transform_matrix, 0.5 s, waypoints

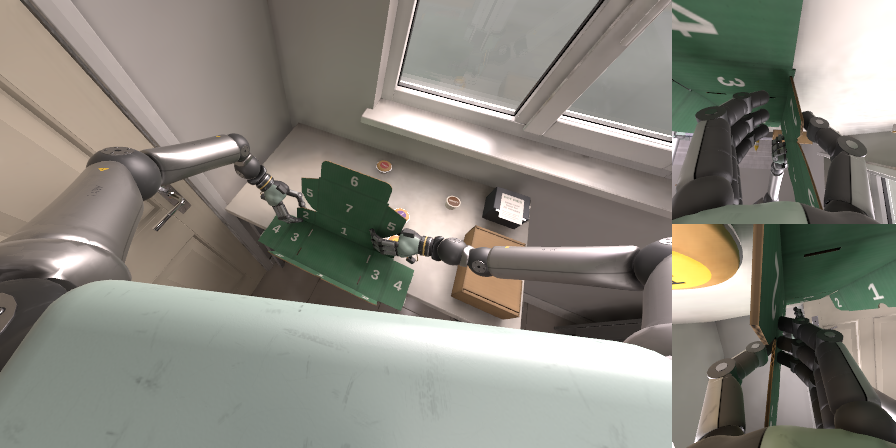R 453 -81 84, 27 89 -36, -94 33 10, 0, tips 0 -17 143, 23 1 145, 0 -2 143, -23 -5 144. L 529 191 53, -23 -66 -72, 95 -32 0, 34, tips 0 27 145, 23 -25 146, 0 -25 147, -23 -25 147. Base. Head 7 61. Camera 119 8 754, 48 6 -88, 12 -99 0
right matrix: -0.208 -0.940 0.270 0.453 -0.312 0.326 0.892 -0.081 -0.927 0.101 -0.361 0.084; gripper: 0.000; thumb: 0.000 -0.017 0.143; index: 0.023 0.001 0.145; middle: 0.000 -0.002 0.143; ring: -0.023 -0.005 0.144
left matrix: 0.231 0.946 -0.226 0.529 0.682 -0.323 -0.656 0.191 -0.694 -0.003 -0.720 0.053; gripper: 0.034; thumb: 0.000 0.027 0.145; index: 0.023 -0.025 0.146; middle: 0.000 -0.025 0.147; ring: -0.023 -0.025 0.147
base: 0.000 0.000 0.000
head: 0.117 1.066

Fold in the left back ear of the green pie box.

right matrix: -0.217 -0.939 0.268 0.449 -0.320 0.328 0.889 -0.082 -0.922 0.107 -0.371 0.075; thumb: 0.000 0.006 0.131; index: 0.023 -0.014 0.138; middle: 0.000 -0.010 0.139; ring: -0.023 -0.014 0.138
left matrix: 0.343 0.935 -0.096 0.481 0.805 -0.344 -0.484 0.199 -0.485 0.089 -0.870 0.059; thumb: 0.000 0.026 0.145; index: 0.023 -0.026 0.146
